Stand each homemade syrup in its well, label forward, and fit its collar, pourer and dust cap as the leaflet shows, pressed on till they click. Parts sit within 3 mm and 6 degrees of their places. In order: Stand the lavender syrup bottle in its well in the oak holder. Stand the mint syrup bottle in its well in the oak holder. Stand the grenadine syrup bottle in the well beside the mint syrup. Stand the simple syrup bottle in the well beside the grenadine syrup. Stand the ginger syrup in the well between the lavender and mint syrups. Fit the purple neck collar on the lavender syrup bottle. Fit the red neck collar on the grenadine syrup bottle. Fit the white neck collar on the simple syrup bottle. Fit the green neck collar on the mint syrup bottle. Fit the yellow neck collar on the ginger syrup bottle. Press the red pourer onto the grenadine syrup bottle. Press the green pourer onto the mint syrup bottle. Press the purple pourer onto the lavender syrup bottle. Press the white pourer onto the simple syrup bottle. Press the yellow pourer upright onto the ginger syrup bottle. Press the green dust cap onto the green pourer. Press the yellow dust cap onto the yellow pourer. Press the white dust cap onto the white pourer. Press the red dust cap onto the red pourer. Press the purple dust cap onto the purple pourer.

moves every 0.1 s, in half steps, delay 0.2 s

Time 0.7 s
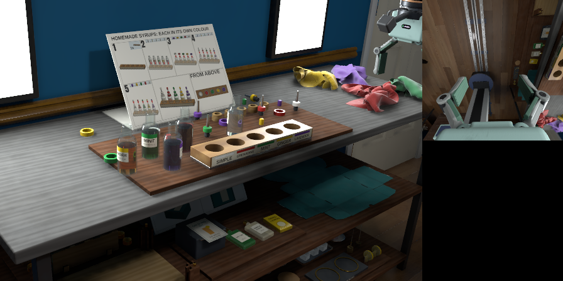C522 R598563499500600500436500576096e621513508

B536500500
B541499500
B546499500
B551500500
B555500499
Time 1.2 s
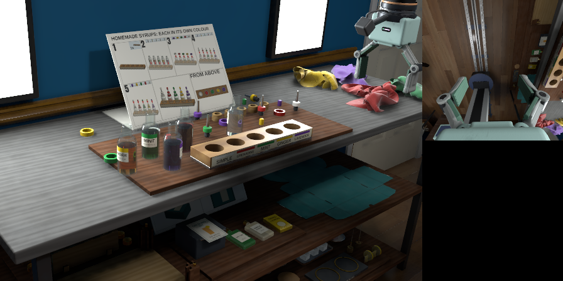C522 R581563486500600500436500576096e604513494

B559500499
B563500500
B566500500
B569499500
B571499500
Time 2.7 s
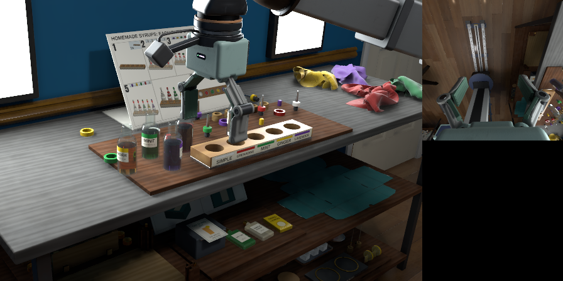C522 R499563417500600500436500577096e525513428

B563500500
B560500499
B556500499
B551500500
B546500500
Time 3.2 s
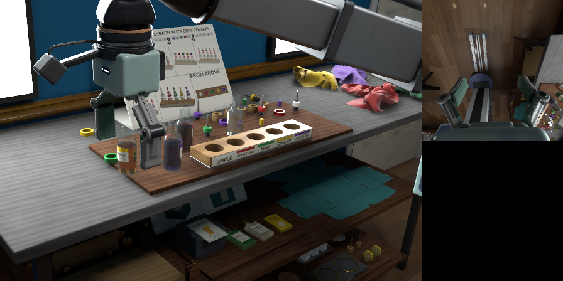C522 R473563396500600500436500577096e498513406

B541500500
B536500500
B530500500
B525500500
B519500500
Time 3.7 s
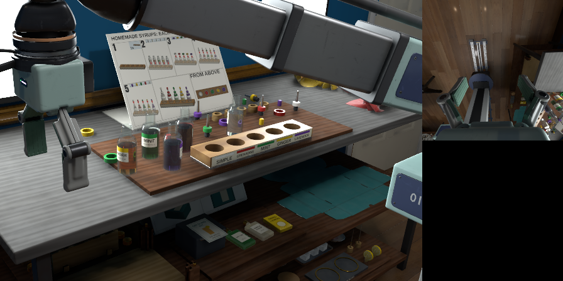C522 R456563381500600500436500577096e480513391

B513500500
hold
hold
hold
hold
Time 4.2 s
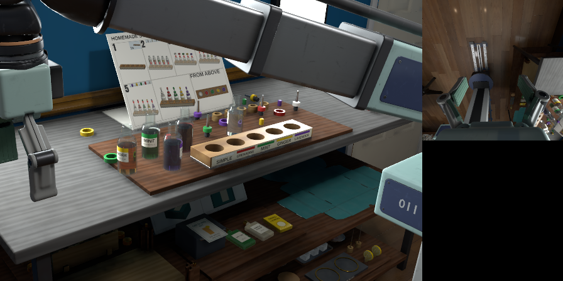C522 R450563377500600500436500577096e473513385

hold
hold
R501500502500500500460
R503500514500500500460
R506502534500500500460
R513502571500502500460
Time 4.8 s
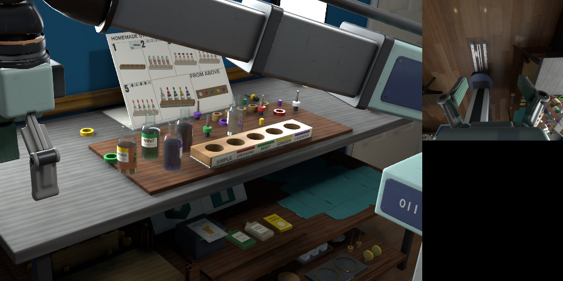C522 R450563377500600500436500577096e473513385

R520504604500502500473
R525504633500504500500
R528506650
R530506658500504500500
R530506660
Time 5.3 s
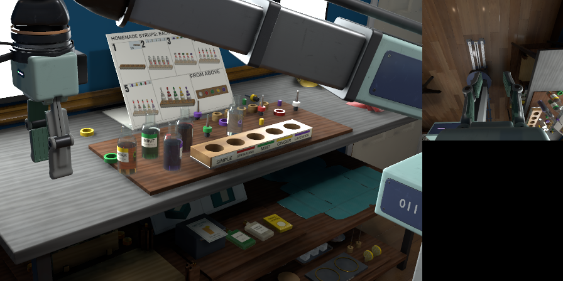C522 R454564394500600500437500578044e476513398

R531506659502504499500
R530506660
R530508660502504499500
R531510662
R532512661501504502500
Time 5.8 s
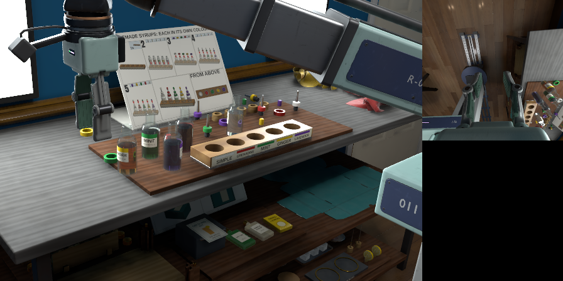C522 R460565427500600500439501579044e483515426

R532512661501504502500
R531514659
R530516660502504499500
R530518660502504499500
R530520660502504499500
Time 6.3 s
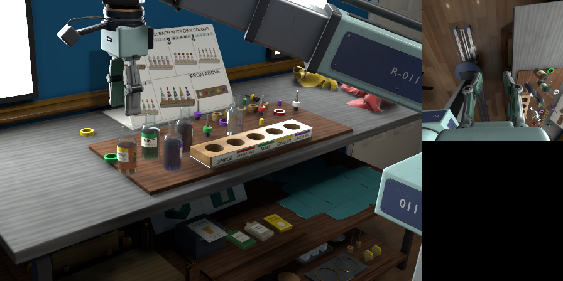C522 R466567460500600499441500580044e489517454

R530524660
R529528659502504499500
R530532658
R529536656503504501500
R529542656503504501500
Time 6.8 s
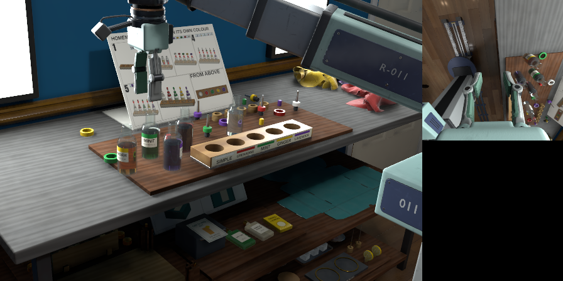C522 R472572492500600499443501582044e494521481

R528550654
R528560650502504499500
R528572641500504500500
R524584622
R519592602500504500500
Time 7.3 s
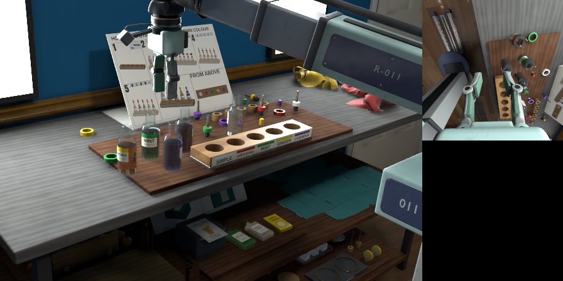C522 R478582523500600500445500583044e498528508

R514584568
R507568540
R503548517
R502532508
hold
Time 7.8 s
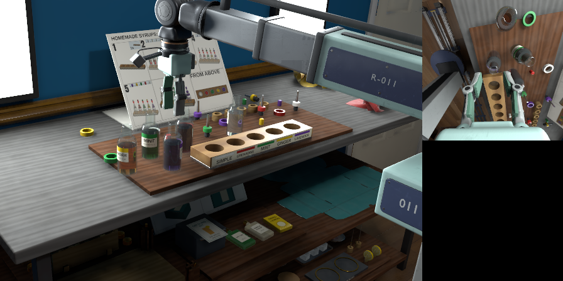C522 R481599540500600499446501584044e501544526

hold
R500502500
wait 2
R499514498
R499530498
R499542498
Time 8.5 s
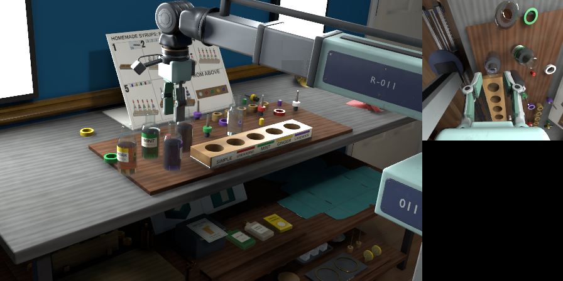C522 R481601541500600499447500585044e501546526

R499546498
R499538498
R500528500
R500516500
R500508500
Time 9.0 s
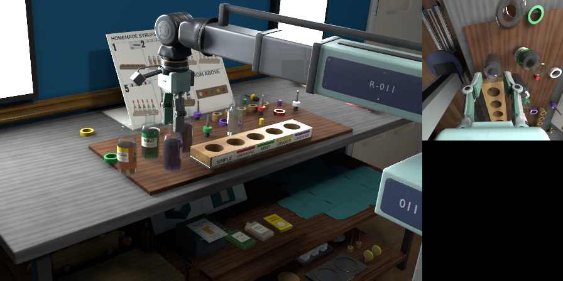C522 R481608540500600499447501585044e501552526

hold
R500500500502500499460
R500500500502500499460
R500500500500500500460
R500500500500500500474
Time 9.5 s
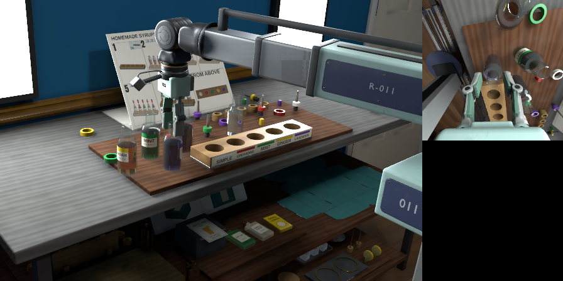C522 R481610540500600500447500585043e501554526

R500498500
R501488502
R504476502
R516454512
R527440519
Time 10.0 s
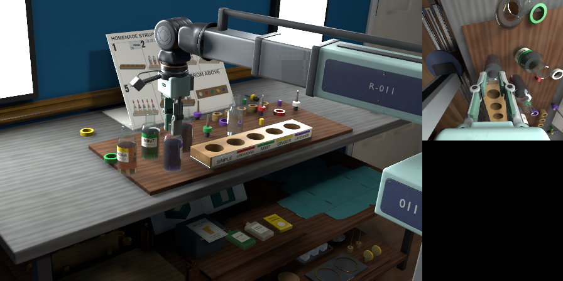C522 R481610540500600500447500585024e501554525

R533442525
R532456523
R521476516
R511488507
hold
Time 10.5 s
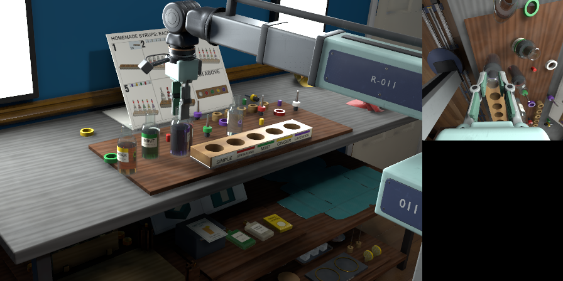C522 R486600544500600500447500585024e505545528

hold
hold
R507486505500506500500
R518474515500512500500
R546466536500526500500
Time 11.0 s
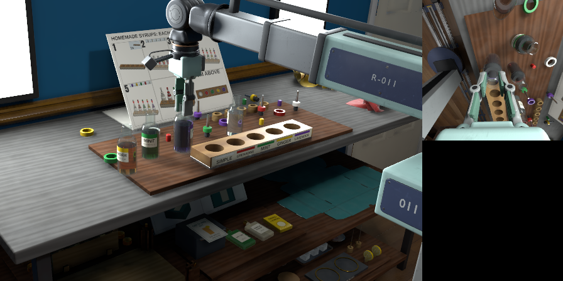C522 R487599545500600500447500585024e506544529

R578468559500536500500
R605476578500546500500
R622484592500552500500
R629492597500554500500
R633498599500556500500
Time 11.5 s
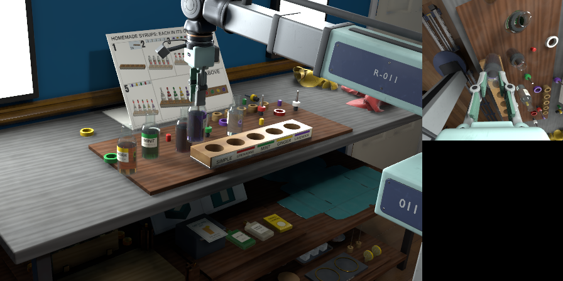C522 R497594553500600500463500593024e515540536

R633500599502556499500
R633502599502556499500
R633502599502556499500
R633500599500556500500
R634500601500556500500
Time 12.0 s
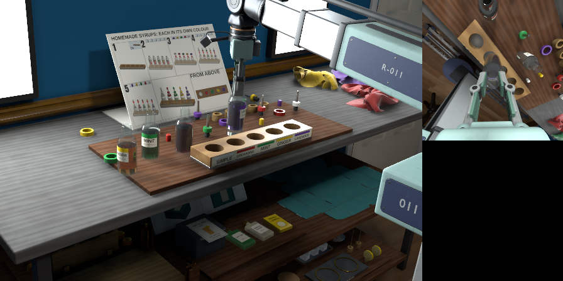C522 R524593573500600500501500600024e538539552

R631500600500556500500
R626504596501554497500
R616506586501548497500
R592510567501538497500
R565514548500528500500
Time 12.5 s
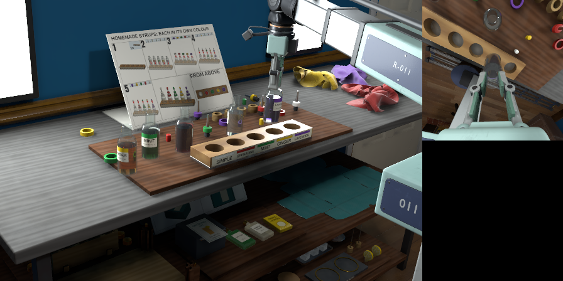C522 R553594595499600500542501591024e564540573

R537516529500520500500
R521516516500512500500
hold
R504506502
R501500502502502499500
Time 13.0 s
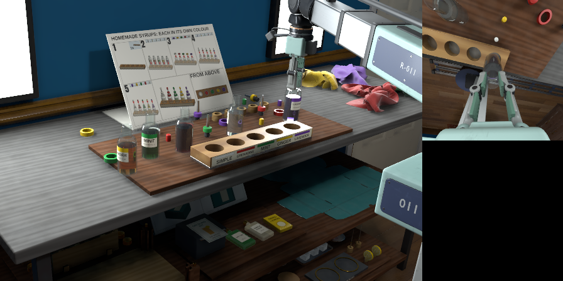C522 R564597603500600500557501582024e572542579

hold
R500498500
R500498500500500500500
R501504497
R504510495
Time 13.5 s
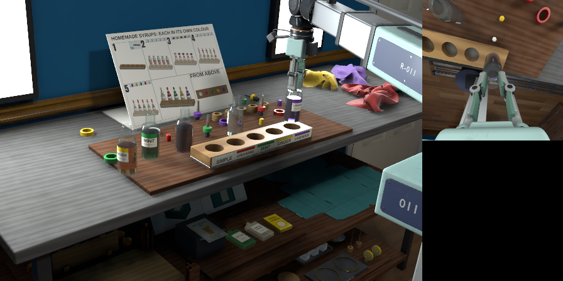C522 R564598603500600500558500581024e572543579

R506518494
R507522496
R503526498
R502530499
R500532500
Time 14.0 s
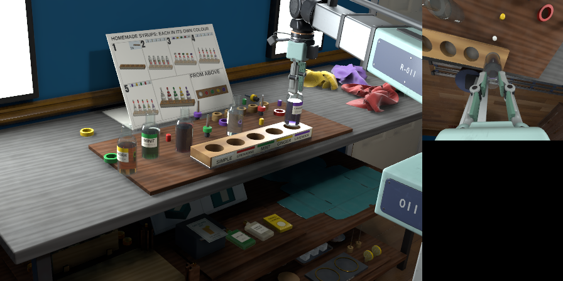C522 R565600603500600500558500581024e573545579

R500532500
R500526500
R500522500
R500516500
R500510500
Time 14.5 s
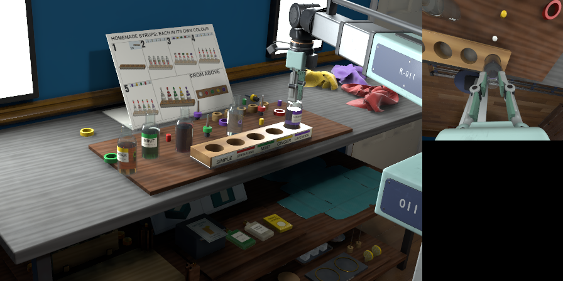C522 R565607603500600500558500581024e573551579

hold
hold
R500504500500500500520
hold
hold
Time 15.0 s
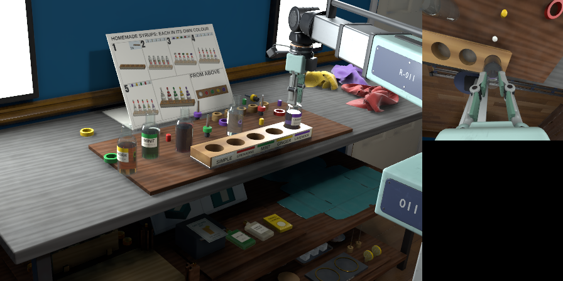C522 R565608603500600500558500581024e573552579

hold
R500492500
R500478500
R493454495
R478430490500502500500
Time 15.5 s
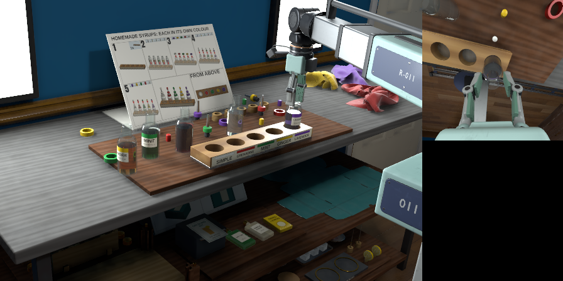C522 R565609603500600500558500581044e573552579

R449420476
R414424459500504500500
R386442446500506500500
R366462436
R358478434498506501500
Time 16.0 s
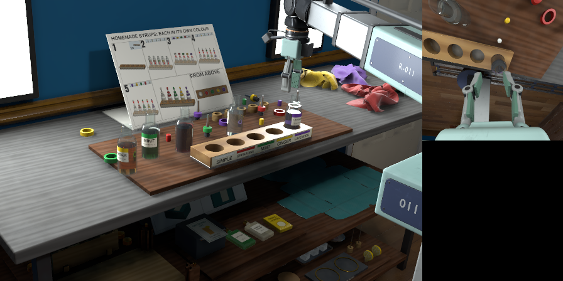C522 R559596599500600500559500581044e567542576

R355492431
R353500432498506501500
R352506430
R352510430500506500500
R354514429
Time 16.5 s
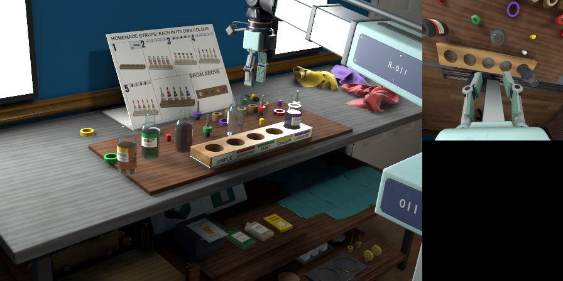C522 R531591586500600500562500578044e543538565

R355516431501506502500
R355516431
R355514431499506503500
R355514431
R358516434498506501500
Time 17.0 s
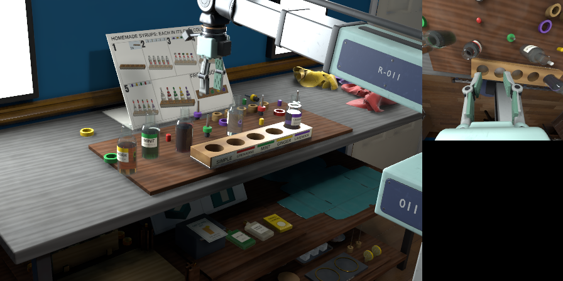C522 R501594572501600500565499576044e517540553

R366518436
R387522447500504500500
R417522460
R447522475
R470520485
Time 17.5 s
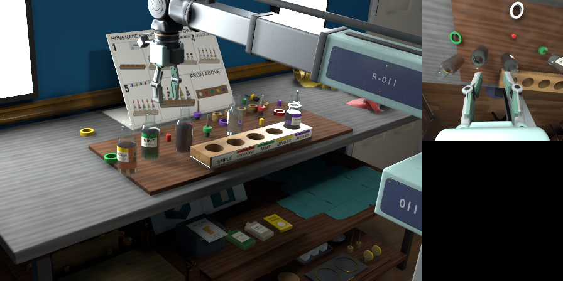C522 R473597559500600500568500574044e492542543

R484516493
hold
hold
hold
hold
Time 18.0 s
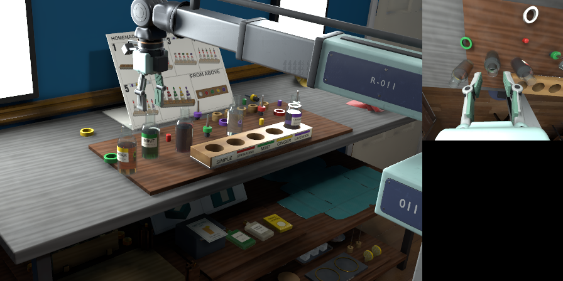C522 R466601556500600500568500573044e485546540

R500514500500502500500
R500530500
R500542500
R500544500
R500536500
R500528500
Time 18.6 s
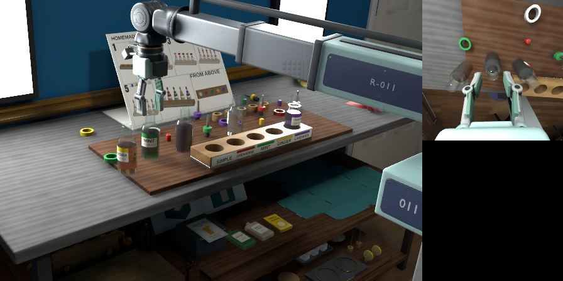C522 R466605556500600500569500573044e485549540

R500518500
hold
hold
R500500500500500500460
R500500500500500500460
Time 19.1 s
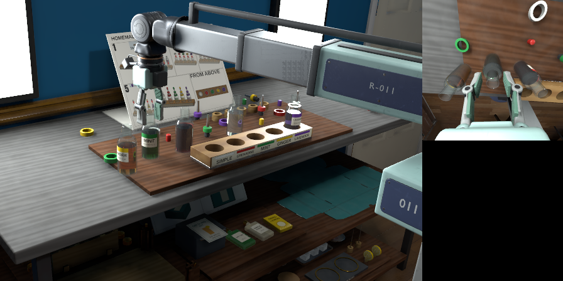C522 R466610556500600500569500573044e485554540

R500500500500500500460
hold
R500500500500500500472
hold
R500498500
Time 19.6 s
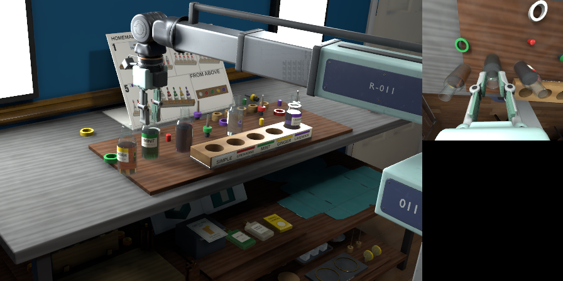C522 R466610556500600500569500573024e485554540

R502488499
R505474501
R519454505
R531440510
R539444512
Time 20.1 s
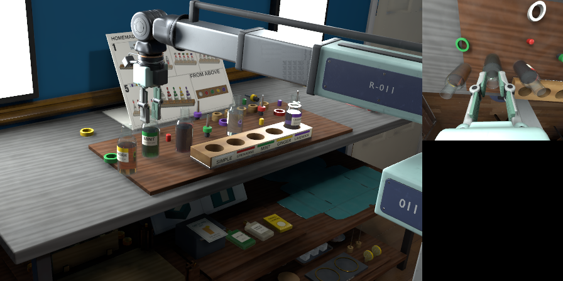C522 R466608556500600500569500573024e485553540

R536456511
R526474508
hold
hold
hold
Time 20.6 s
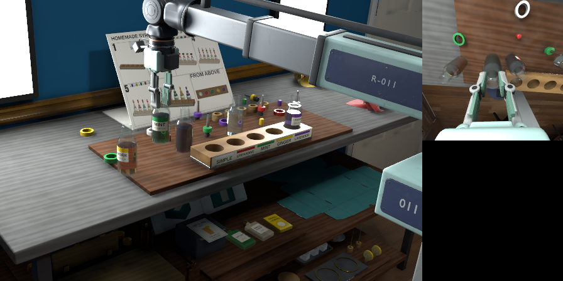C522 R472599558500600500569500573024e491545542

hold
R501482502500496500500
R503460501500492500500
R505422501500484500500
R513388502500478500500
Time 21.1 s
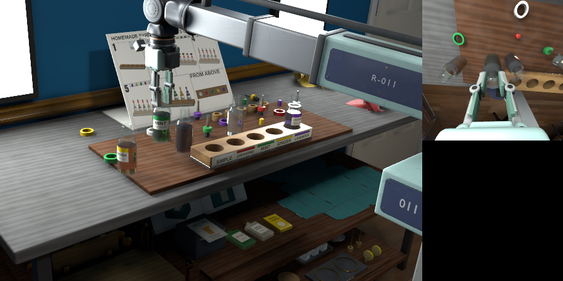C522 R473598558500600500568500573024e492544542

R528364509500470500500
R546358515500468500500
R574380524500468500500
R598416534500468500500
R623468542500468500500
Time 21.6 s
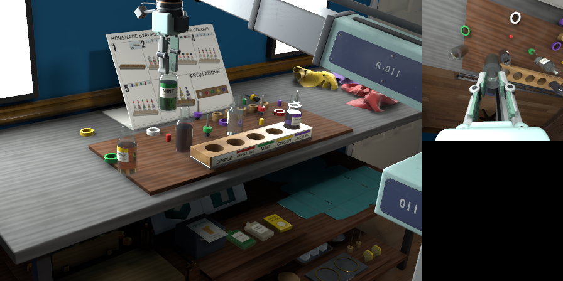C522 R478575560500600500554500584024e495525543

R638512548500466500500
R642550547500466500500
R640572547500466500500
R637584546500466500500
R635588547500466500500
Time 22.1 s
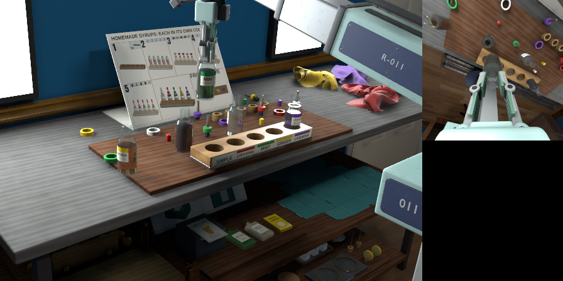C522 R503573568499600500533500594024e517520550

R629588544501466497500
R617582539501468497500
R591570531502474499500
R563556521500482500500
R535540512500488500500
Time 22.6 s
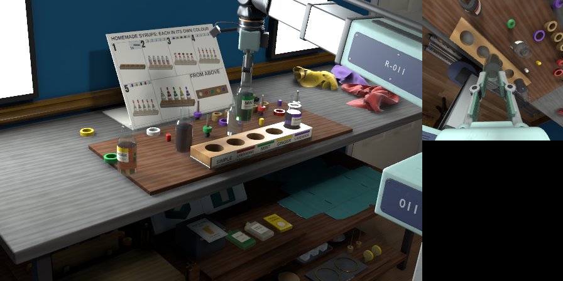C522 R529590577500600500510500599024e540535556

R519528505
R508514502
R503506501500498500500
hold
hold
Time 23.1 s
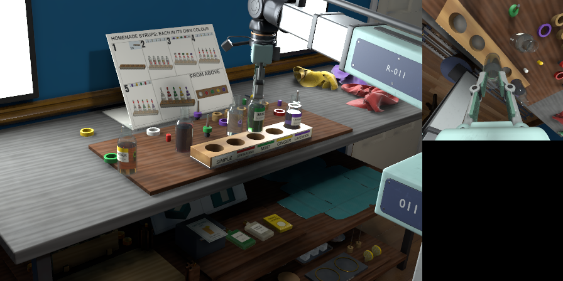C522 R535598580500600500503500600024e548543558

hold
R504506500
R509514499
R509520499
R506522499
